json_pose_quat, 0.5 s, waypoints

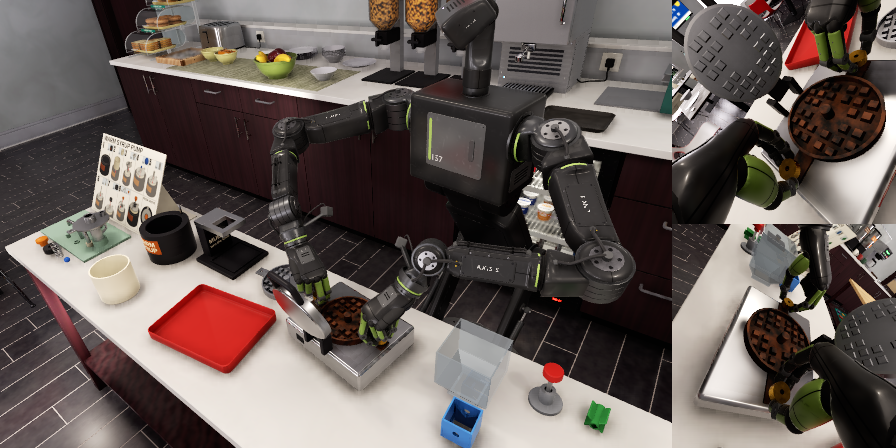R 500 -103 885, 0 0 -100, 27 96 0, 20, tips 17 30 124, 24 65 125, 6 63 125, -10 41 57, -21 41 52. L 499 104 889, 0 1 -100, -89 46 1, 20, tips 15 -29 124, 24 -64 126, 6 -63 125, -10 -42 57, -22 -42 51. Base. Camera 991 568 1626, -54 -64 -54, -72 69 -8
{"right": {"position": [0.500, -0.103, 0.885], "rotation": [0.002, 0.136, 0.991, 0.001], "gripper": 0.020, "thumb": [0.017, 0.030, 0.124], "index": [0.024, 0.065, 0.125], "middle": [0.006, 0.063, 0.125], "ring": [-0.010, 0.041, 0.057], "little": [-0.021, 0.041, 0.052]}, "left": {"position": [0.499, 0.104, 0.889], "rotation": [0.001, -0.521, 0.854, 0.004], "gripper": 0.020, "thumb": [0.015, -0.029, 0.124], "index": [0.024, -0.064, 0.126], "middle": [0.006, -0.063, 0.125], "ring": [-0.010, -0.042, 0.057], "little": [-0.022, -0.042, 0.051]}, "base": [0.000, 0.000, 0.000]}

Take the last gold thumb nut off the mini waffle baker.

{"right": {"position": [0.502, -0.103, 0.887], "rotation": [0.003, -0.330, 0.944, 0.005], "gripper": 0.004, "thumb": [0.015, 0.042, 0.120], "index": [0.023, 0.058, 0.123], "middle": [0.006, 0.057, 0.122], "ring": [-0.010, 0.042, 0.057], "little": [-0.022, 0.042, 0.051]}, "left": {"position": [0.500, 0.102, 0.893], "rotation": [0.001, -0.853, 0.522, 0.003], "gripper": 0.005, "thumb": [0.018, -0.045, 0.119], "index": [0.023, -0.055, 0.123], "middle": [0.006, -0.057, 0.123], "ring": [-0.010, -0.043, 0.056]}}
